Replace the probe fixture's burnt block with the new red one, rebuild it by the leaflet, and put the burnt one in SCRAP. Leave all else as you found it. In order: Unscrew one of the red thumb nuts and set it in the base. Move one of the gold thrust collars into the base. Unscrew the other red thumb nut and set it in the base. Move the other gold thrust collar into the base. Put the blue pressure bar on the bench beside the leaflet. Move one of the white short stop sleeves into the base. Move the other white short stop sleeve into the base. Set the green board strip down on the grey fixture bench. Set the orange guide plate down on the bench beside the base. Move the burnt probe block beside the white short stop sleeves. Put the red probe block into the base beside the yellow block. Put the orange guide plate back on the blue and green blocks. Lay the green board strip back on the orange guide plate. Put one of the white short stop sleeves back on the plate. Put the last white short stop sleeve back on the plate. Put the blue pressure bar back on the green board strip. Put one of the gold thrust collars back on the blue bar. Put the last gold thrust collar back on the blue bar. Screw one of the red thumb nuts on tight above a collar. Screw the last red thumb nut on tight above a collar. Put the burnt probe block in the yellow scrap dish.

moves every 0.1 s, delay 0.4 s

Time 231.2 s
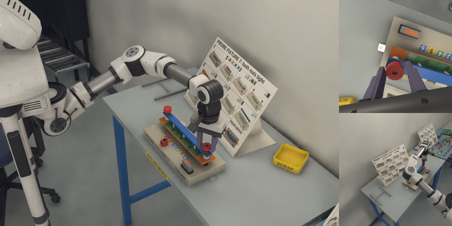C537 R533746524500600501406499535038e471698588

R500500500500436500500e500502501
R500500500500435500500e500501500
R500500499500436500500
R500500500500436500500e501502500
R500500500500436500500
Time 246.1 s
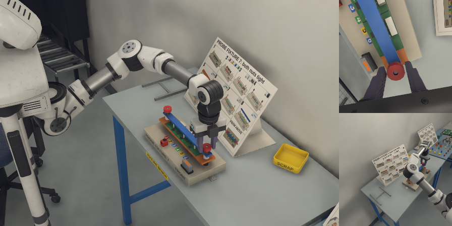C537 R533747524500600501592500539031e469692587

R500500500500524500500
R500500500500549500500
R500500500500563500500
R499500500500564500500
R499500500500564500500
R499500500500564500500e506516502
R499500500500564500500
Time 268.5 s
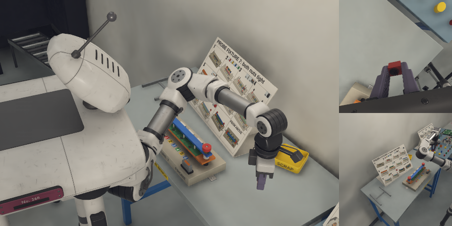C537 R570736472500600501485501401023e514693542

B505467500
B505470500
B504474500
B504478500
B503483500
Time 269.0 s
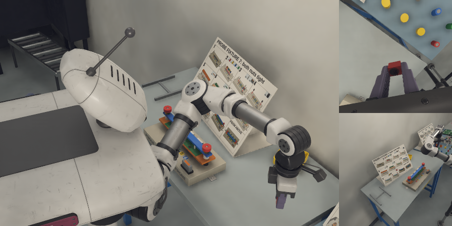C537 R581736455500600501485501401023e525693525

B502487500
B501491499
hold
hold
hold
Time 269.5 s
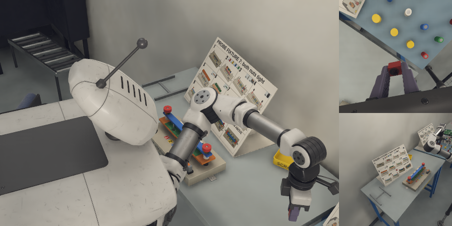C537 R587736445500600501485501401023e531693514

hold
hold
hold
hold
R502498508500503500500
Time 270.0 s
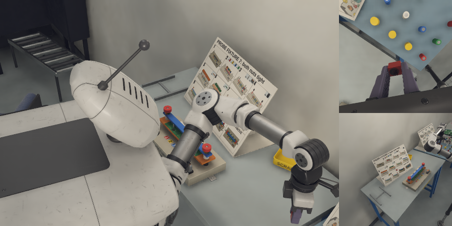C537 R588736443500600501485500401023e532693512

R505498517500506500500
R510502532500509500500
R513509543500512500500
R515513550500513500500
R515514552501513500500
R515513552501513500500
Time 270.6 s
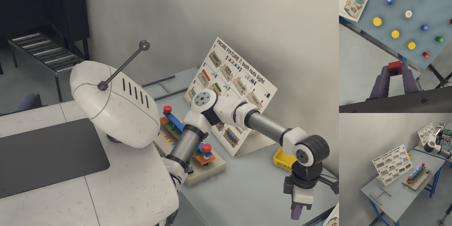C537 R589735447500600500480500402023e531694513

R516513552501514500500e484505509
R516514552500514499500e484503508
R516513553501514499500
R515514552500514499500
R516514552501514500500
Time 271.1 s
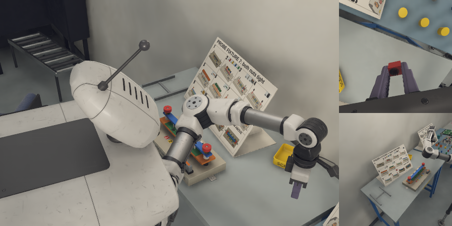C537 R596742472499600500458500409023e525704520

R515514552501514500500
R516513552501514500500e499499500
R516513552500513500500e500498499
R516512552501513499500e506501498
R516513550501514499500
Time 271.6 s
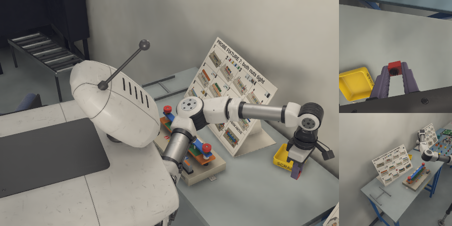C537 R604749499499600500438500422023e520709524

R515513548501514499500
R511513537500511500500
R507512524500508500500
R505507511501505500500
hold
